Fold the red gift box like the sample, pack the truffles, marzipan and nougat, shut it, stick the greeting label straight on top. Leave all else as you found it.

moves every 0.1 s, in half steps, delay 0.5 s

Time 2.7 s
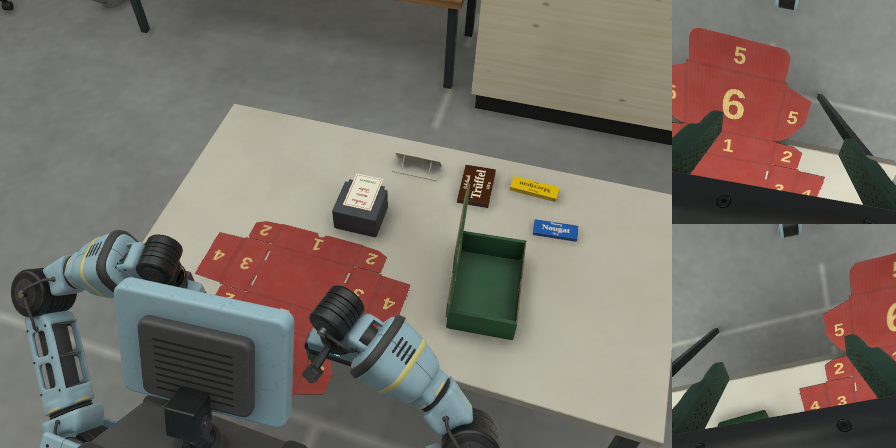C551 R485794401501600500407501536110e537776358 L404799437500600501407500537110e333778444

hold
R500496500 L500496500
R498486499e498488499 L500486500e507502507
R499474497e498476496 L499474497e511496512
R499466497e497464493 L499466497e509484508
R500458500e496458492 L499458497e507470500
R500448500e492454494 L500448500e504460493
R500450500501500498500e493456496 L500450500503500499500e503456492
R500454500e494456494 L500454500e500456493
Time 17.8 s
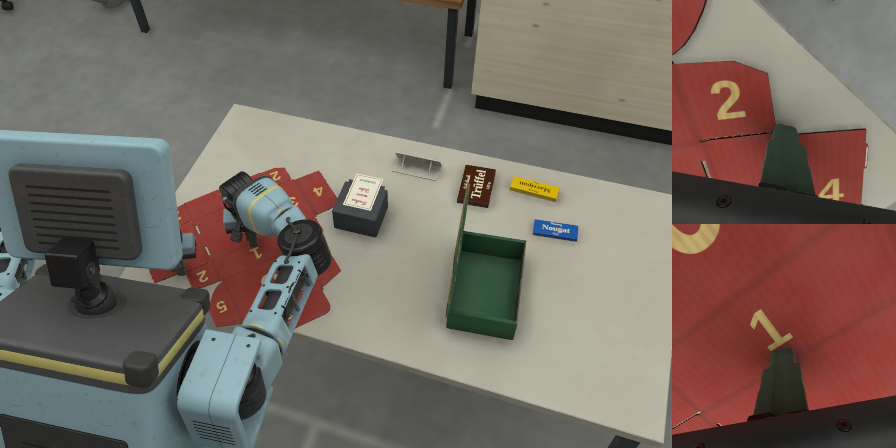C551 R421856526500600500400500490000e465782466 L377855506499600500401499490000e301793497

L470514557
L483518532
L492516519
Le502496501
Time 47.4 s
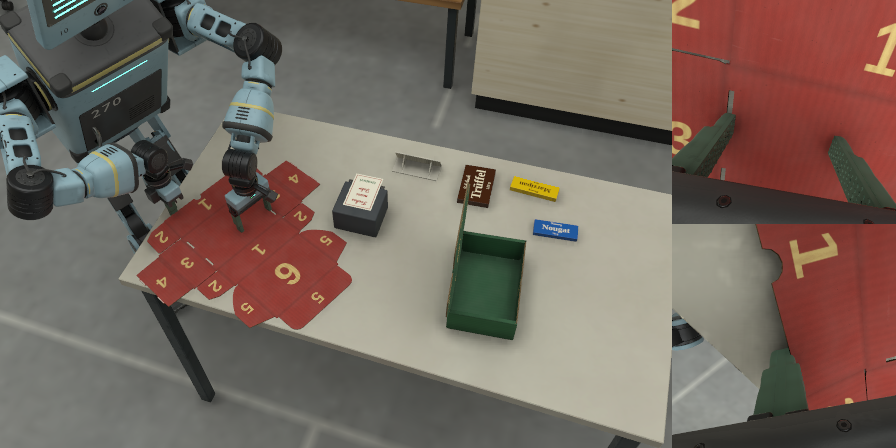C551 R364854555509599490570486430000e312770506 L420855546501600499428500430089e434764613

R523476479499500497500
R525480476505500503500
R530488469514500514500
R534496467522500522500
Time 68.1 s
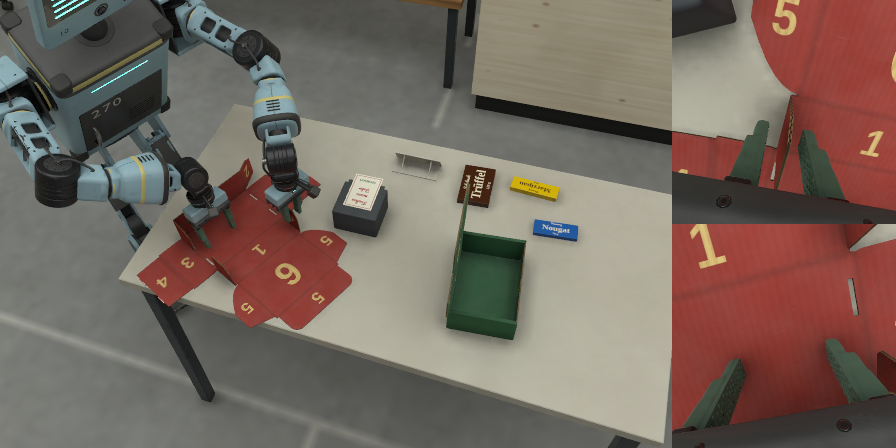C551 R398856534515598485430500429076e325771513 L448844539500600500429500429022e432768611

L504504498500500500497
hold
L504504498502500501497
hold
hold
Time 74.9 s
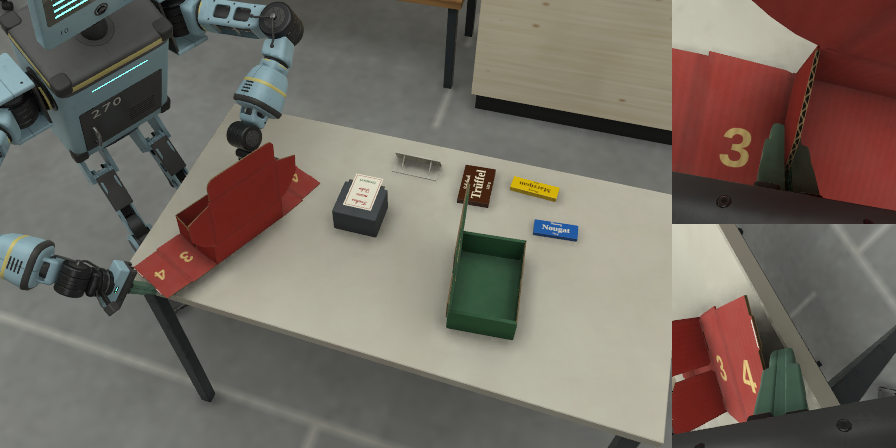C551 R362853493563572530448567447000e260785502 L430854557517594471430490429002e447765635

R537472527496504495500
R541478532496504495517
R545488537497506498500e529478493
R550496540497506498500
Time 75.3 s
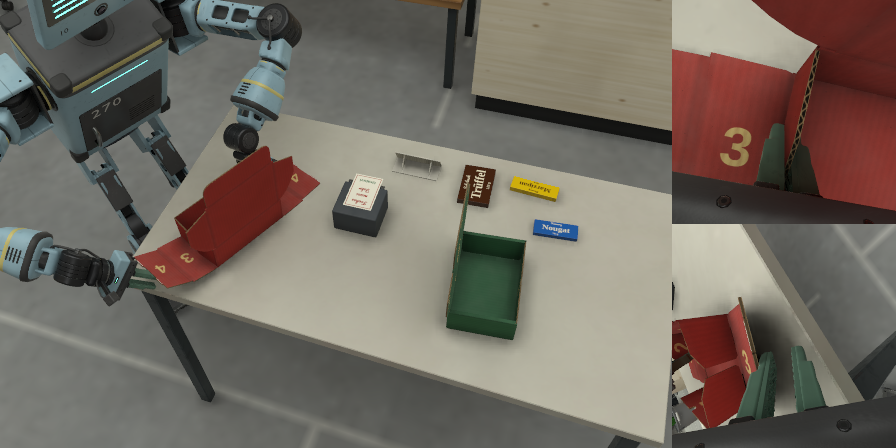C551 R365844495564572527448567447031e259781501 L430854557521595475430497429002e446764632

R551500539495506497500
R550502540495504497500
R550500540496504495500
R550500540496506495500
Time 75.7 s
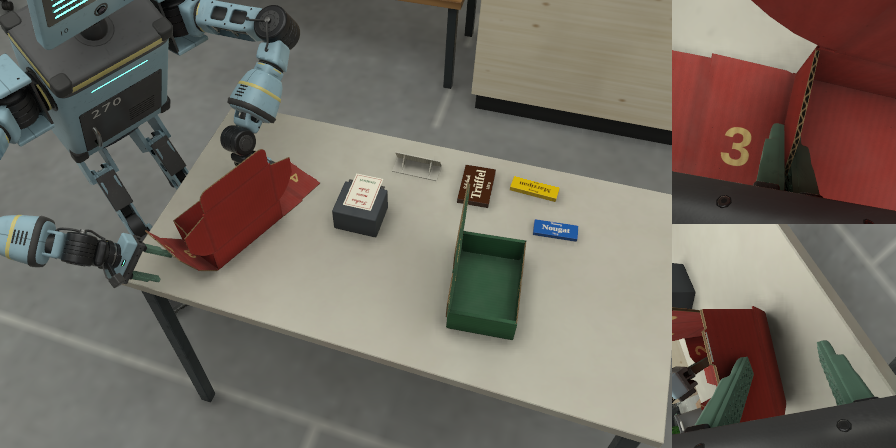C551 R372838501568570523448567447066e261779501 L429854557523595477430500429002e445764630

R547502538495506497500
R545504537494506498496
R532510524487504508500 L502518501504502501500
R518514509479500520496e553482504
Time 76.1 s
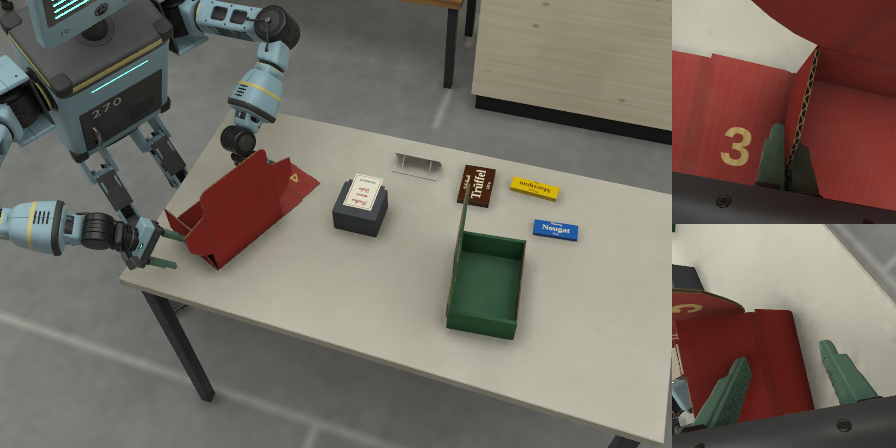C551 R382837510570569518448567447066e270775499 L429854557523595477430500429002e445764630

R509514501475500527500
R505516496474502528497
R502520497474502528500
R502518497472500527495
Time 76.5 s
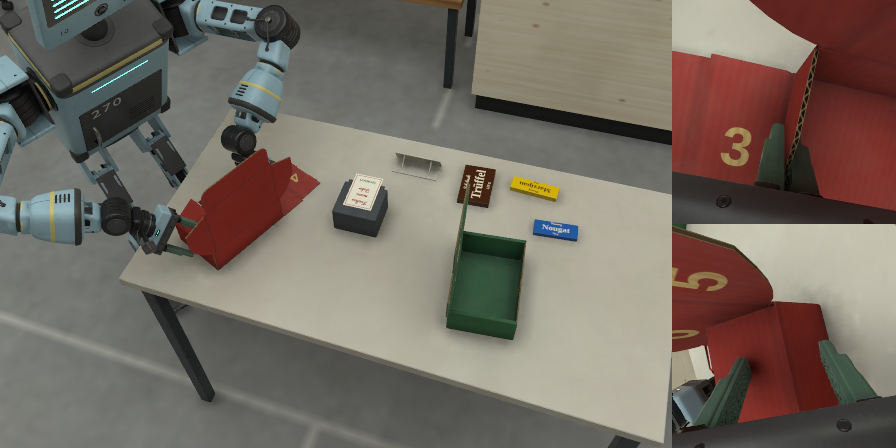C551 R392838519572568511447565446060e282774499 L430854557523595477430500429003e445764630

R501520496472500527500e561474517
R501522496475500527494
R502522494478500522500
R501526491482500517497
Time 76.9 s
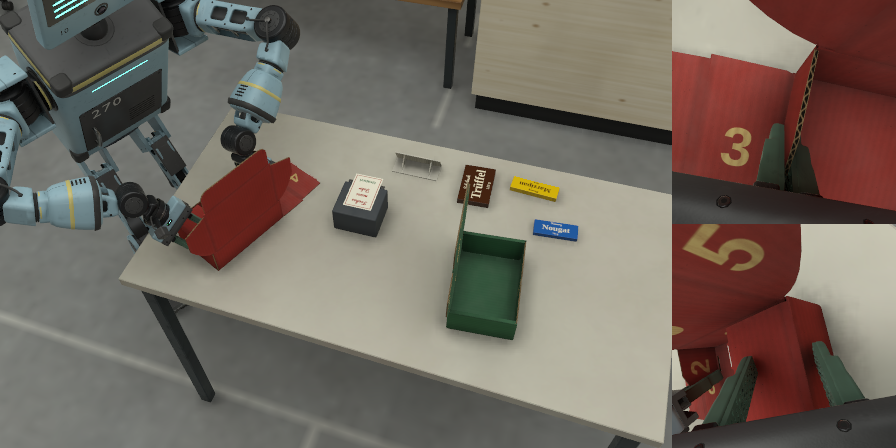C551 R393839520561579500438547437053e290770500 L430854557523595477430500429002e445764630

R500538486479502517500
R501550484474502521500
R503544485475500519500
R501528488484500513491
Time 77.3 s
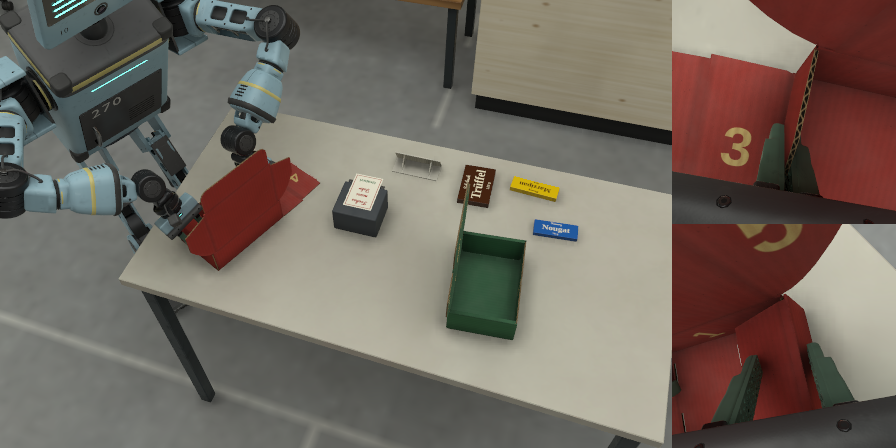C551 R393843519545588483432521430043e302765503 L430854557523595477430500429002e445764630

R502512494
R502504497499502502490
R501504496503502499500
R499504494503502499490
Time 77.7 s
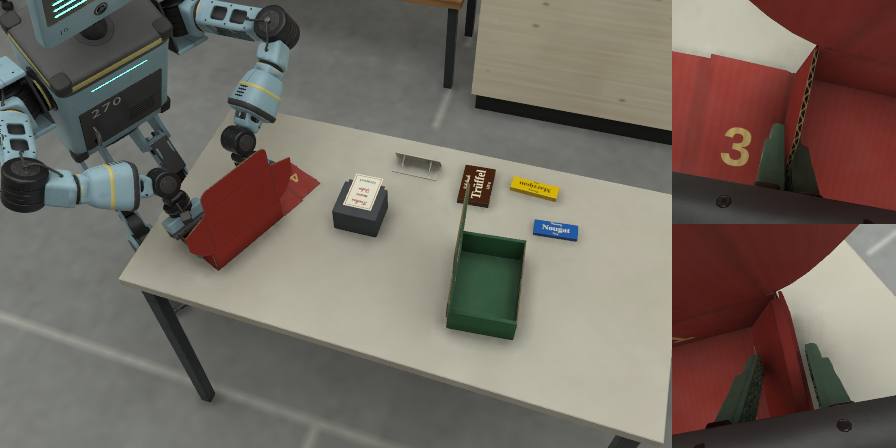C551 R393850517533589467430500429040e313766507 L430854557523595477430500429002e445764630

R497504493502502501490
R496504492502502501490
R496504492502502501490e500496500
R496506492500502500491
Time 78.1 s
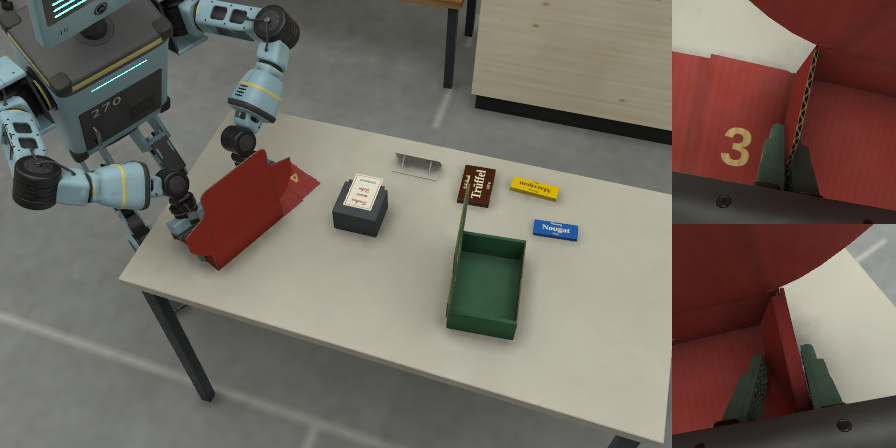C551 R393852516530588462431493428029e315767508 L430854557523595477430500429002e445764630

R496506492500502500500
R496506492503502499500
hold
hold
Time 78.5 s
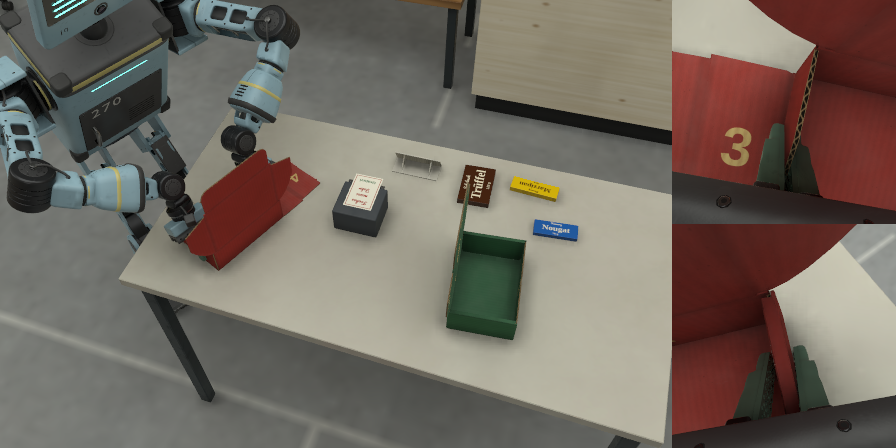C551 R393852516532588465430497428019e313767507 L430854557523595477430500429002e445764630

R500512493499500502500
R502520489
R502528489499500502500
R501534488
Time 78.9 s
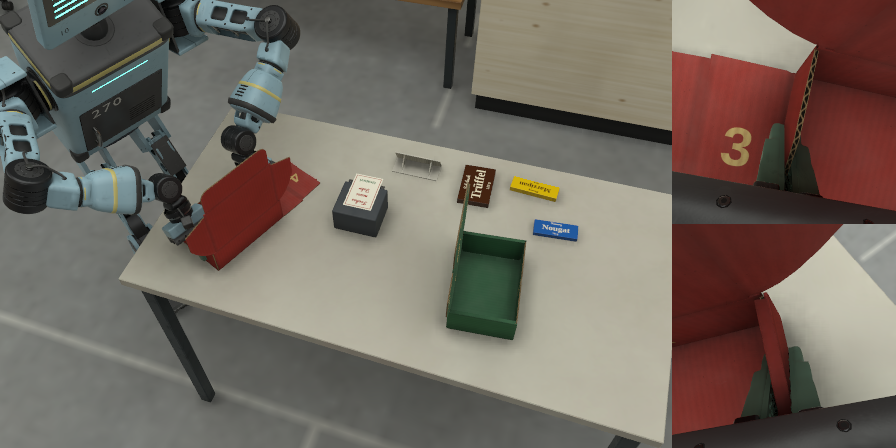C551 R392852515534588467430500428011e311767506 L430854557523595477430500429002e445764630

R501542488
R501546488
R501546488
R502542487
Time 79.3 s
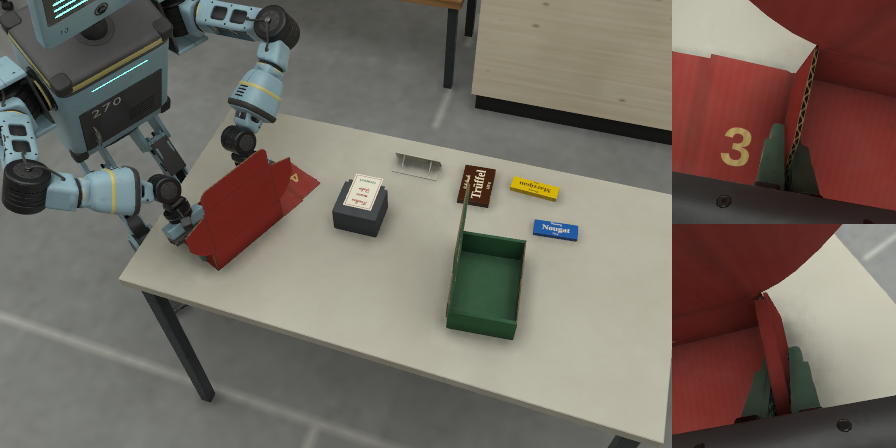C551 R393852515534588468431501428011e311768506 L430854557523595477430500429002e445764630

R502526487
R503512485
R504506486e500500500
R504504486
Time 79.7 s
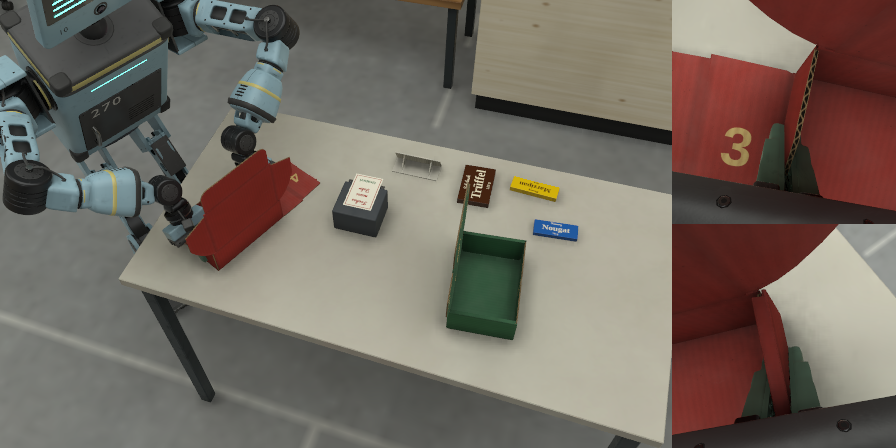C551 R392854515533589470431501428011e311768506 L430854557523595477430500429002e445764630

hold
hold
R503508488
hold
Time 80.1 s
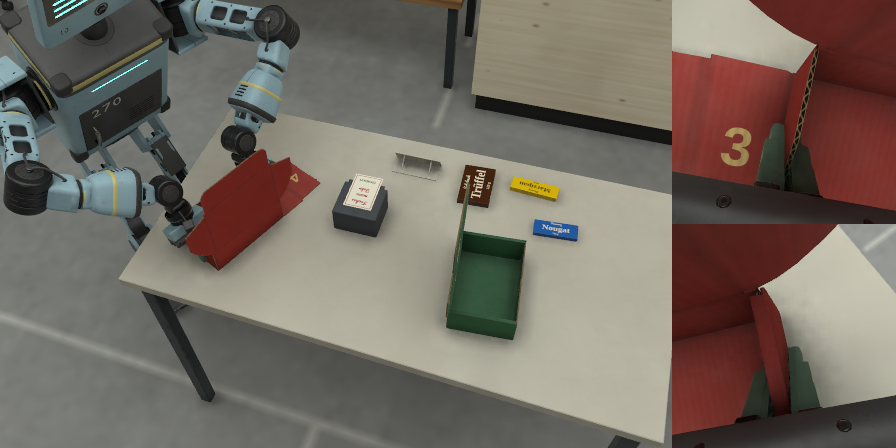C551 R392854516531590471431501428011e312768506 L430854557523595477430500429002e445764630

hold
R502502489
R504494491495502497512
R506494494492502502500
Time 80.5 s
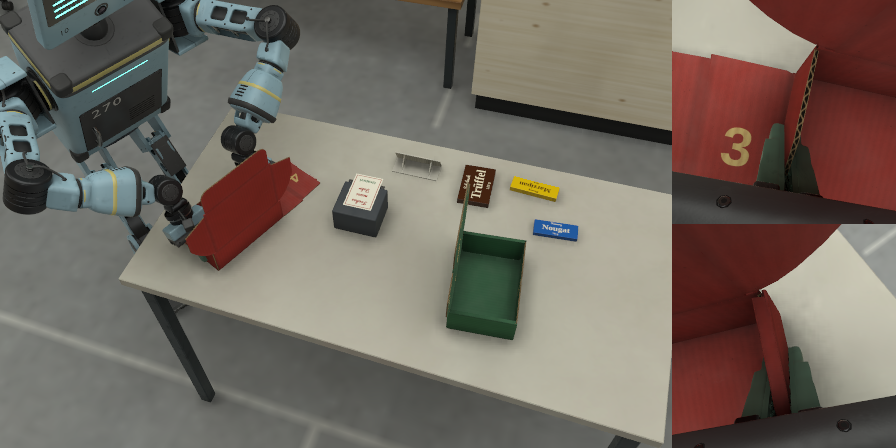C551 R392853515533589469431500427011e312767506 L430854557523595477430500429002e445764630

R510498499488502507504
R508504503
R501504498497500501494
R498504496502500497500
R499504497503498495495
